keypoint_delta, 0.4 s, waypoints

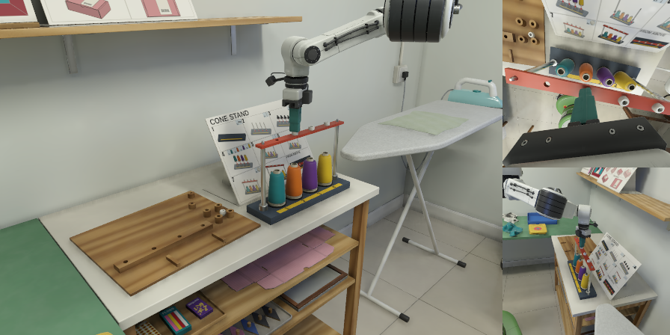R 125 340 1153, -1 100 1, 43 -1 90, 0. Base. Camera 1396, -1 38 93, 100 2 0

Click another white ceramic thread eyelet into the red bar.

R498500501488501474511501523 B500500500
